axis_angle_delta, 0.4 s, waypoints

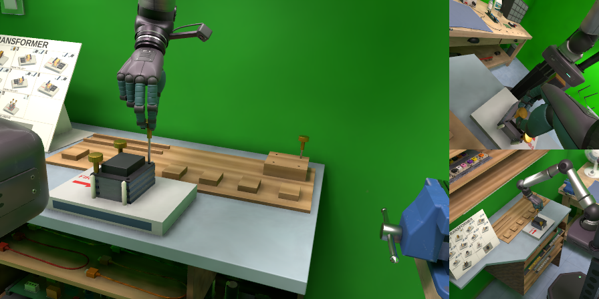R 489 1 163, -7 -2 -100, -96 -28 8, 17, tips 15 30 124, 24 62 125, 6 62 125, -10 43 56, -22 42 51. Base. Camera -103 -341 361, 89 29 -34, 33 -94 6

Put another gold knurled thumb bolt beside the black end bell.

position: 0.0 -0.1 -1.0; gripper: 0.2; thumb: 0.2 2.1 -0.7; index: -0.2 -1.1 -0.4; middle: 0.0 -1.0 -0.4; ring: 0.0 0.0 -0.1; little: 0.0 0.0 0.0
base: 0.0 0.0 0.0
